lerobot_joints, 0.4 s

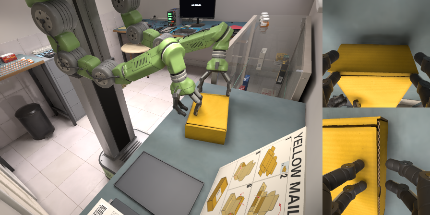R joints -14 -3 62 57 44 -125 -136, 571 -70 83, 25 7 -97, -93 -24 -26, 30, tips 18 -24 146, 18 22 146, -18 22 146, -18 -23 146. L joints 2 15 46 49 72 -131 -113, 605 113 79, 8 -40 -91, 97 23 -1, 110, tips 18 63 147, 18 -63 147, -18 -65 146, -18 63 147. Torso joints 725. Base. Camera 818 -584 544, -48 63 -61, 83 54 -10
{"right_j1.pos": -14.4, "right_j2.pos": -3.1, "right_j3.pos": 61.7, "right_j4.pos": 56.9, "right_j5.pos": 44.2, "right_j6.pos": -125.2, "right_j7.pos": -136.1, "right_grip.pos": 24, "right_thumb_x.pos": 18.3, "right_thumb_y.pos": -24.3, "right_thumb_z.pos": 146.1, "right_index_x.pos": 18.4, "right_index_y.pos": 21.5, "right_index_z.pos": 145.6, "right_middle_x.pos": -18.4, "right_middle_y.pos": 21.5, "right_middle_z.pos": 145.8, "right_ring_x.pos": -18.4, "right_ring_y.pos": -23.2, "right_ring_z.pos": 145.7, "left_j1.pos": 1.7, "left_j2.pos": 15.1, "left_j3.pos": 46.0, "left_j4.pos": 48.5, "left_j5.pos": 72.3, "left_j6.pos": -131.3, "left_j7.pos": -113.3, "left_grip.pos": 87, "left_thumb_x.pos": 18.4, "left_thumb_y.pos": 63.5, "left_thumb_z.pos": 146.9, "left_index_x.pos": 18.4, "left_index_y.pos": -62.5, "left_index_z.pos": 147.1, "left_middle_x.pos": -18.4, "left_middle_y.pos": -65.0, "left_middle_z.pos": 146.2, "left_ring_x.pos": -18.4, "left_ring_y.pos": 63.0, "left_ring_z.pos": 146.7, "t1.pos": 724.5, "forward.pos": 0.0, "left.pos": 0.0, "turn_left.pos": 0.0}

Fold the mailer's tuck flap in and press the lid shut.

{"right_j1.pos": -14.4, "right_j2.pos": -0.9, "right_j3.pos": 61.0, "right_j4.pos": 54.2, "right_j5.pos": 44.6, "right_j6.pos": -126.2, "right_j7.pos": -135.6, "right_grip.pos": 30, "right_thumb_x.pos": 18.3, "right_thumb_y.pos": -27.2, "right_thumb_z.pos": 146.6, "right_index_x.pos": 18.4, "right_index_y.pos": 26.9, "right_index_z.pos": 146.8, "right_middle_x.pos": -18.4, "right_middle_y.pos": 27.1, "right_middle_z.pos": 146.8, "right_ring_x.pos": -18.4, "right_ring_y.pos": -30.2, "right_ring_z.pos": 147.1, "left_j1.pos": 0.7, "left_j2.pos": 13.9, "left_j3.pos": 43.6, "left_j4.pos": 50.7, "left_j5.pos": 67.8, "left_j6.pos": -128.3, "left_j7.pos": -115.5, "left_grip.pos": 87, "left_thumb_x.pos": 18.4, "left_thumb_y.pos": 63.3, "left_thumb_z.pos": 147.0, "left_index_x.pos": 18.4, "left_index_y.pos": -62.9, "left_index_z.pos": 147.0, "left_middle_x.pos": -18.4, "left_middle_y.pos": -37.8, "left_middle_z.pos": 150.2, "left_ring_x.pos": -18.4, "left_ring_y.pos": 50.9, "left_ring_z.pos": 148.9, "t1.pos": 723.1, "forward.pos": 0.1, "left.pos": 0.0, "turn_left.pos": 0.0}
